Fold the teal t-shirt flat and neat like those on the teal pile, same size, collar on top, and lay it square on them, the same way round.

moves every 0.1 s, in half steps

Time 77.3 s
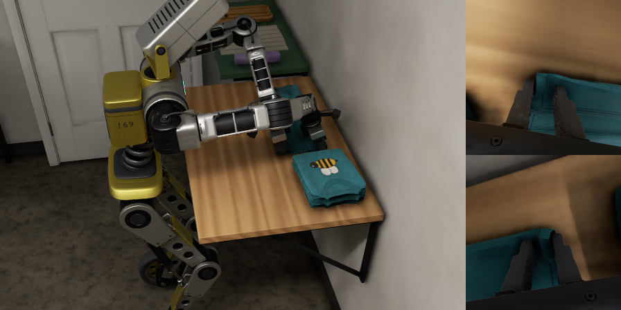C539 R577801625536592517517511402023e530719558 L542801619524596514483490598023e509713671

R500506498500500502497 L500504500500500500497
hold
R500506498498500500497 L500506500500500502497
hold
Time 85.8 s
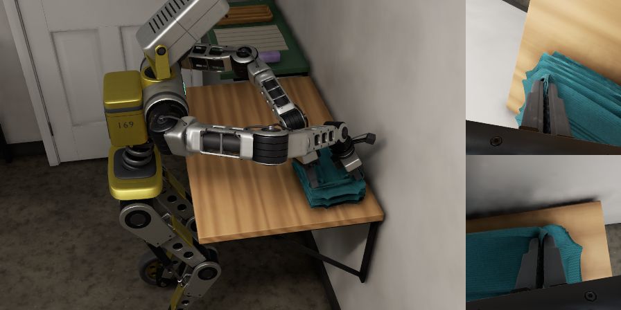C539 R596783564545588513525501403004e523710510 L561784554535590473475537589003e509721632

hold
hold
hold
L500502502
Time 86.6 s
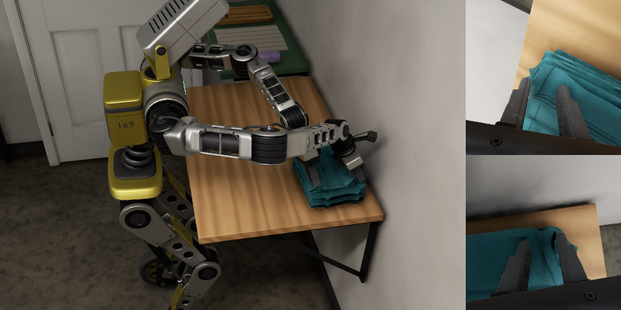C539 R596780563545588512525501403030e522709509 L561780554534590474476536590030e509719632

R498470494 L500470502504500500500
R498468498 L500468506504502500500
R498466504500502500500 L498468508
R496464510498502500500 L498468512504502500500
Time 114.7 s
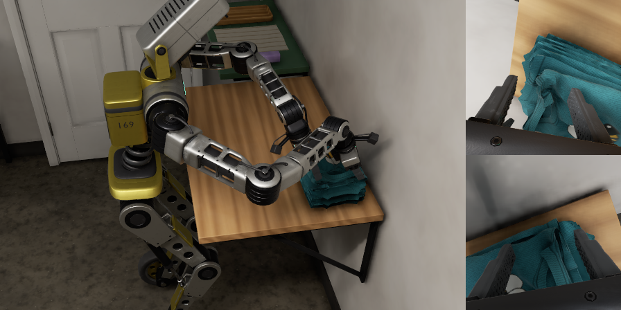C539 R595774566545586526510524403070e519733501 L561774558538591484478526594060e509716632

R492474498492496500500 L486472505500502504500
R490472498492496500500 L484472507500502504500
R486472495492496500500 L484472507500502504500
R486470493490498500500 L482474509500502504500
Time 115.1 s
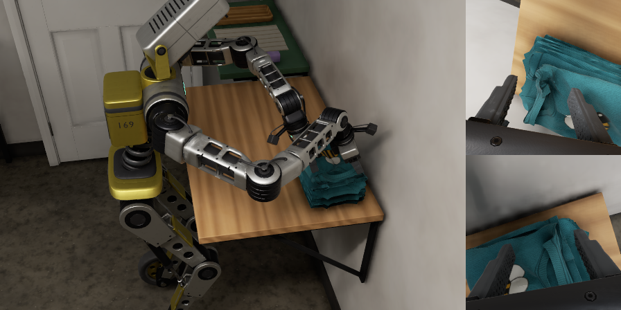C539 R593768565544587522512519403070e519730501 L558768560535592483479525594060e509713635

R486472493490498500500 L478474509500504504500
R484476495492496500500 L478476509500502506500e499480514
R482478493492496500500 L478480509500502506500e499482514
R482480493494496500500 L478482509e499484516
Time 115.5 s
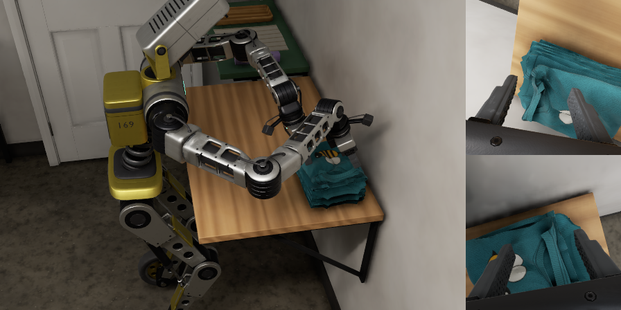C539 R589762564544588517515511402070e519727500 L553762562531593482480525595060e509709639

R484484495494498500500 L478486509500502502500
R486488495494498500500 L482490507500502504500
R488492496496498500500 L484494505
R492496498
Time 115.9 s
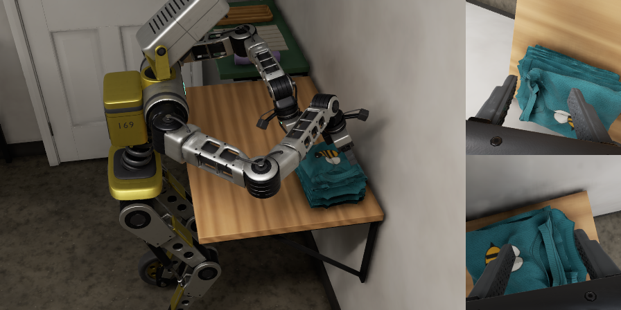C539 R586759563544589514517507402070e518726499 L549760563529594482480525595060e509707642

hold
hold
hold
R504504502494500500494 L508502498500500498494
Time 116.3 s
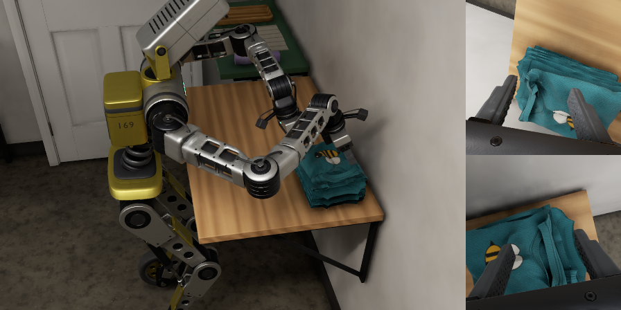C539 R585759562544589514517507402070e518725499 L548760564529594482480524595060e509707642

R510508506490500502500 L516504499498500496500
R514510511488500502494 L522506499496500496494
R514512511486500499500 L526506499494500494500
R514518511484502499494 L528508497494500492496
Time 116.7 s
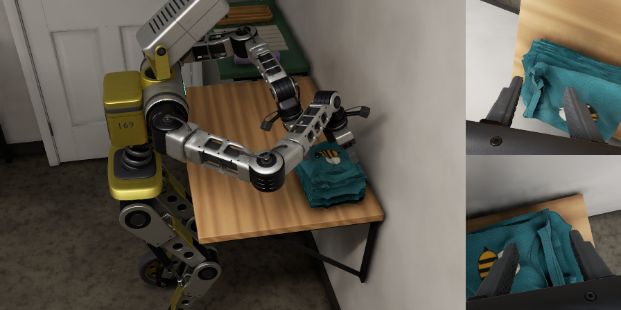C539 R588761564544590505517497401054e521725504 L553761563533592479481528594044e510709642

R514522511484502501500 L530512499494498492500
R514524509482500501494 L528518497494498492500
R514524507482500501500 L530520497494498492500
R512526502482500501496 L526524497494498492500
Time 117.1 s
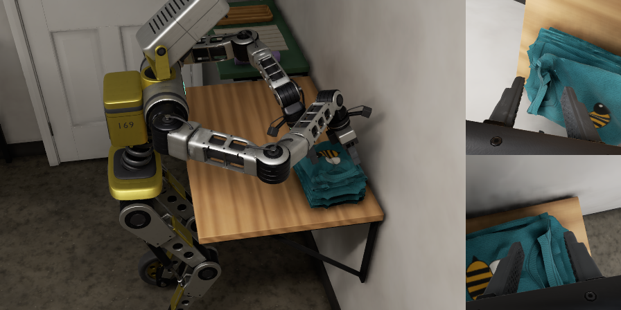C539 R591767566543590492516484403044e525725512 L560765562539589476482533593044e510712642

R510528500482500499500 L524528499492500492500
R506530500482502499500 L520528499492500490500e504512506
R504528500482502501500 L514528497494498492500
R502526498484500501500 L510526494494498492500
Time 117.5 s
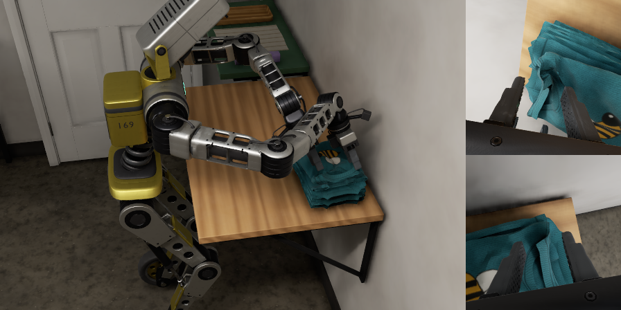C539 R592773566542588479516470406044e527726518 L564772562545585472483539591044e511715643

R502522496486500501500 L508526496496500494500
R502518496488500500500 L504522496496500494500
R500516496490500500500 L500518496496500496500
R500510498 L500510498498500498500
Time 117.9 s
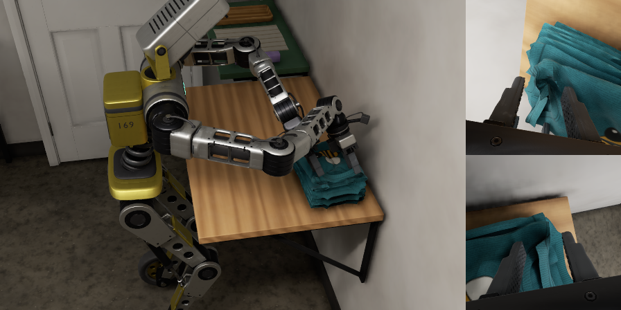C539 R593777565542586472516463409044e528727521 L565776561548582469485542589044e511718644

hold
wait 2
R500500496 L502500494
R502500490 L506500488
R503498486 L507500484498500500500
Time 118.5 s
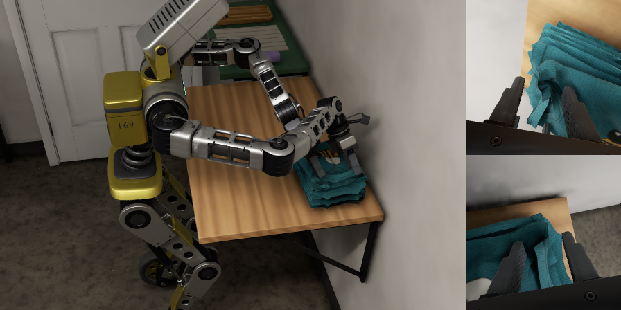C539 R593777564542586472516463409044e528728521 L565776560548582469485542589044e511719642

R501498482 L509498482
R501496480 L509496478496500498500
R503496478 L507494476496500498500
R505494478 L505494478496500500500
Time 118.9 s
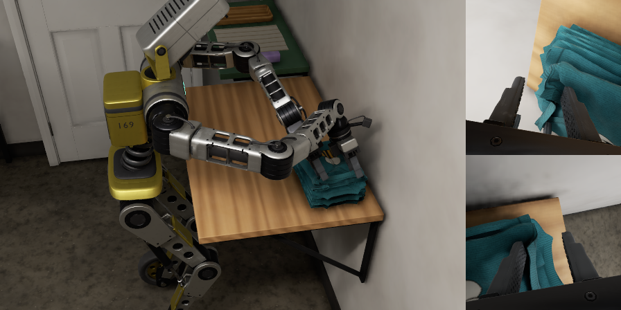C539 R593777560542586472516463409044e527727518 L567775555549581467485545588044e511720638

R505494478 L503496478496500500500
R505498480 L503498480496500500500
R503500482 L503498480
R502500488 L500498488498500500500
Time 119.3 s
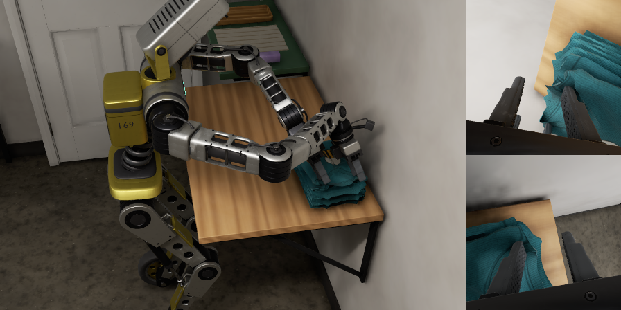C539 R594776555542586472516463409044e526727515 L568775551549580465485547587044e510722634

hold
hold
hold
R500508494 L500506492498500498500e498498496
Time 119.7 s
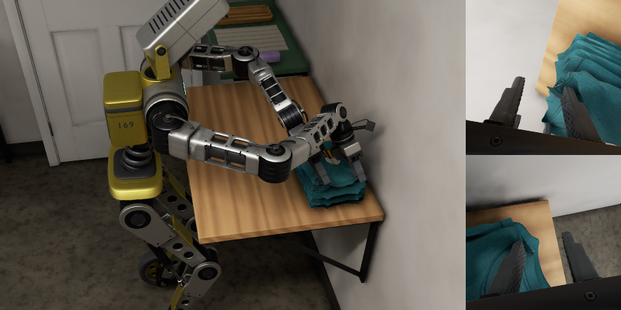C539 R594776555542586472516463409044e526727514 L568775550549580465485547587044e510722634

R501514486 L499514484496500498500e496504492
R503518484e496498494 L499516484494500500500e496508490
R502518488e498500496 L499516486494500500500e498510494
R502514492 L498514490e500514494
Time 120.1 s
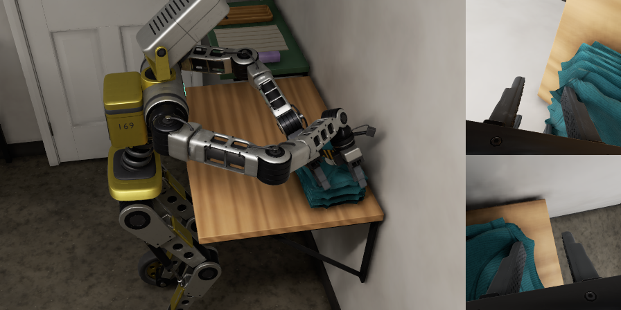C539 R595779552542586472516463409044e525727513 L567778547550578462486551585044e509723632

R500516492 L498516490496500500500e500512496
R500512492 L500512492494500500500e500508498
R500508496 L500506496e500504500
L500502498498500498500e500502502
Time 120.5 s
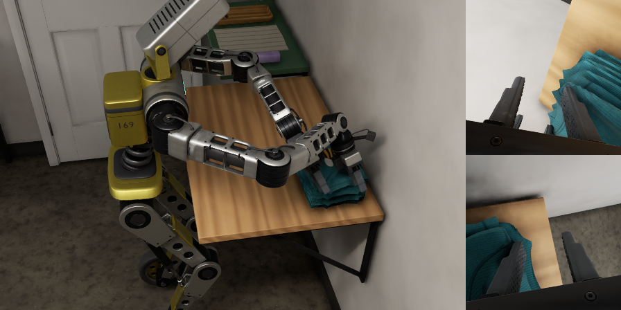C539 R595782551542586472516463409044e525729512 L567780545550577460486553584044e509725632

Le500502502
L500502500
hold
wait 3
R500488500502500500540 L498490500502500502540
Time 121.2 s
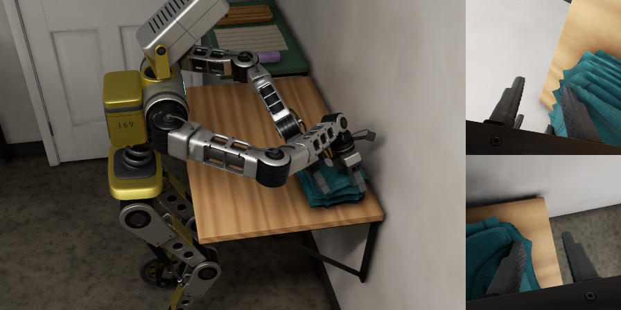C539 R595782551542586472516463409044e525729512 L567780545551576459486554583044e509725632

R500474500506500500540 L498478502504500504540
R498464502510500500540 L494468506506502506540
R494460506510500498537 L490464510508502506511
R492458512512500498500 L487462514510500506500
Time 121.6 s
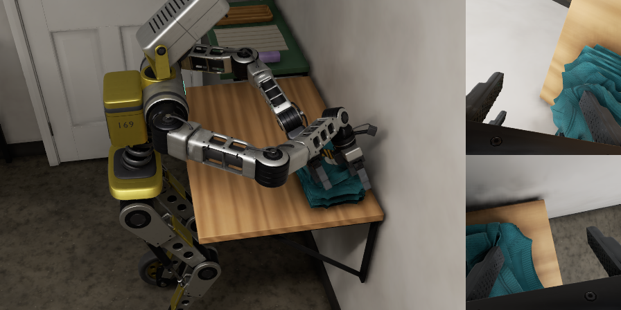C539 R594775551542588477516468406110e524726509 L566774547547580462485549586090e509721632

R489456516514500499500 L481462517510500508500
R483454519514500501500 L477462523510502508500
R481454523514498501500 L475464527510502508500
R479456529516498499500 L471466529510502508500
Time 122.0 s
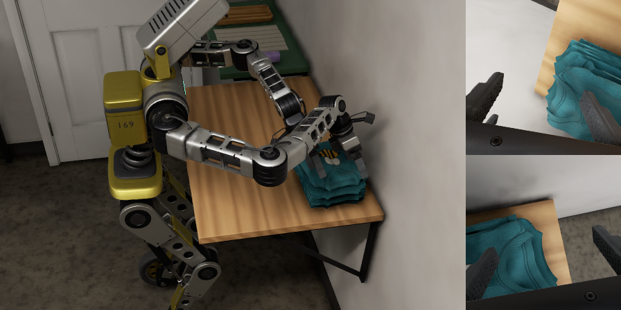C539 R591765556543590487516479404110e523723507 L561766551542585468483542589090e510715635

R477460531516500499500 L467470531512502508500
R475462533516500499500 L467472533512500508500e497466520
R473466535514500499500 L467478533512500508500
R475472537514500501500 L467482533510502508500
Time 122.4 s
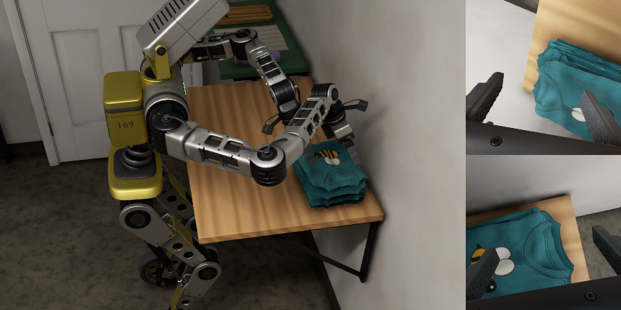C539 R585756563544590498516490402110e522721505 L554759558536590475481533593090e509709640

R477476537514498501500 L469486533510502508500
R477480535512498498500 L473488531510500508500
R479482529512500498500 L473492527508500506500
R481486527510500500500 L477496523508502506500
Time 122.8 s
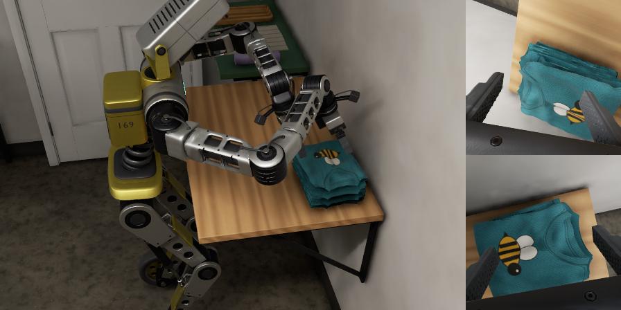C539 R580751571545589507517500401110e522720506 L547757565531593481481526595090e509706645

R483490521508500500500 L483496519
R492494512 L490498512504500502500
R498498504
hold
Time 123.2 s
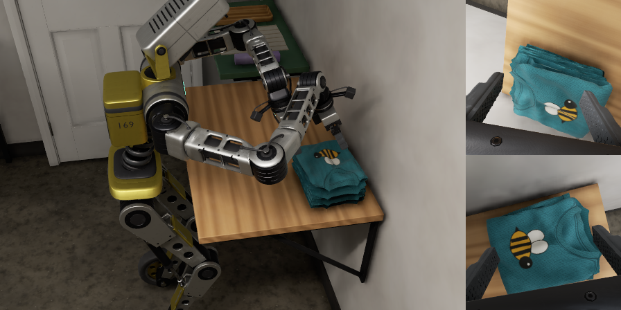C539 R578750574545589511517503401110e522720506 L544756568529594484481522596090e509705646

hold
R496496496 L494498512500500500520
R490492492 L487494526
R484492491500500502500 L485492535
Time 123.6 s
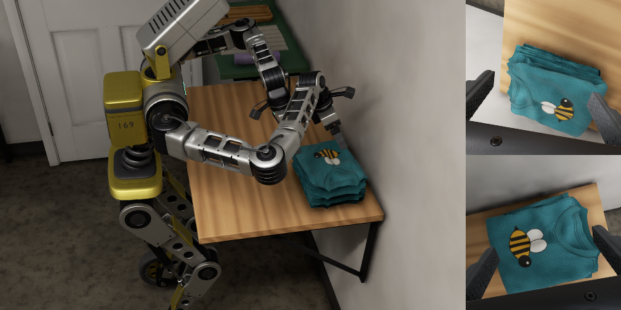C539 R577749573545589510517503401110e522720505 L544756570529594484480522596110e509704649

R480494489 L480492541e494484546
R479494485500500502500 L478492547
R475494485500500502500 L476492551
R473494485500500504500 L476492553
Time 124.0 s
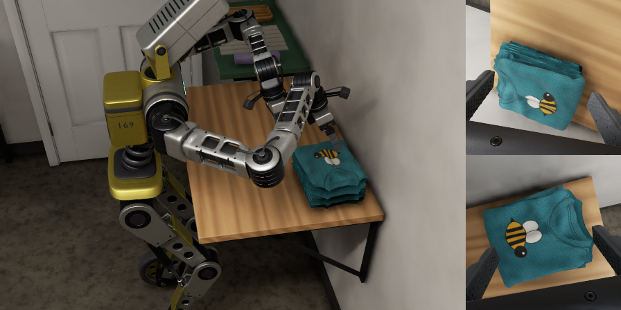C539 R572748570543590511517503401110e519720502 L538754581529594484481522595110e508701661

R473496483 L474492557
R471496481498500504500 L472492561
R469496481 L472494563
R471496483500498502500 L472494563
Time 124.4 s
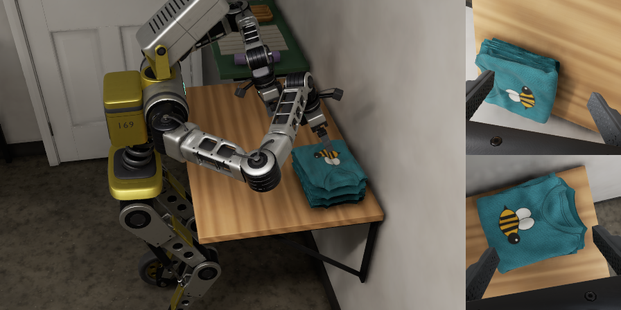C539 R566747567541591510517503401110e516719498 L533752593529594484481523595110e504701674

R471496481500500504500 L472494563e472494563
R471496481 L474494561e470494561
R471496483500500502500 L476496559e470500555
R473498483500500504500 L476496557500500502500e468504555
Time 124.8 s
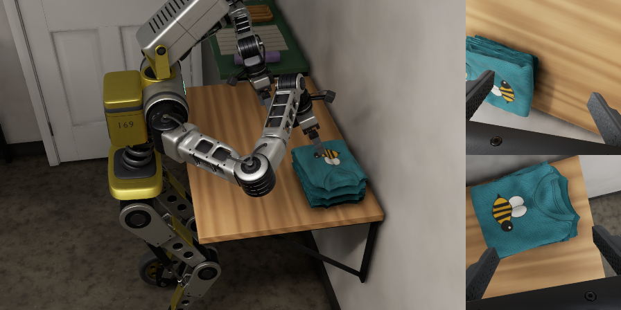C539 R559746562539591510517504401110e513719493 L526751608529594484481523595110e498700688

R475498485 L476496553
R476498487 L480498549
R478498487498500502500 L482500543
R482498489 L485498537
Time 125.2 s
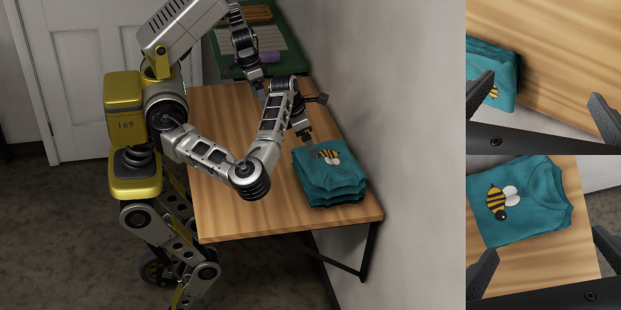C539 R554745559538592509517503401110e510719490 L522750619529594483481523595110e490702699

R486498491500500502500 L487498532
R492500494 L491500518
hold
hold
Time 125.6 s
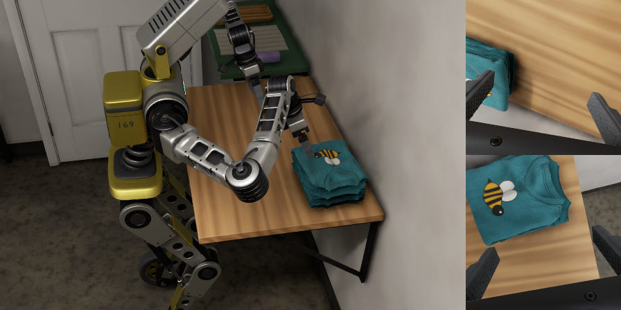C539 R552745558537592509517503401110e509719489 L520750623528594483481523595110e487703703

hold
hold
hold
hold
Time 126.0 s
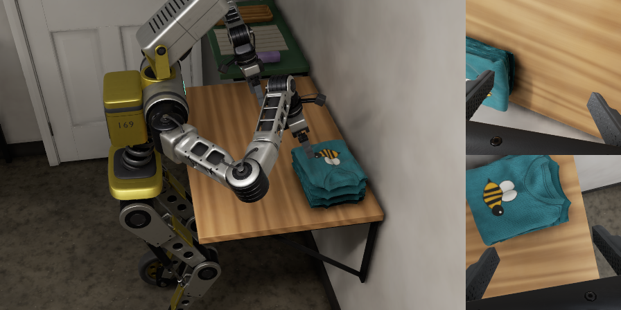C539 R552745558537592509517503401110e509719489 L520750623528594483480523595110e487703702

hold
hold
hold
hold
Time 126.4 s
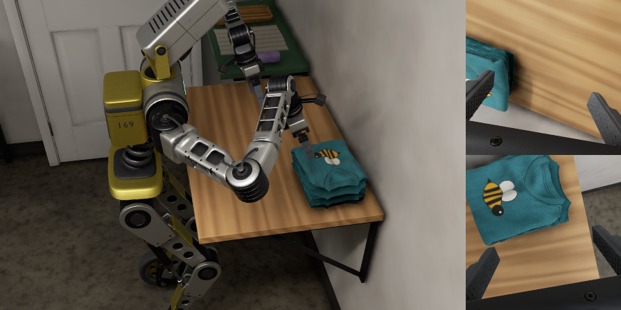C539 R552745558537592509517503401110e509719489 L520750623528594484480523595110e487703702

done
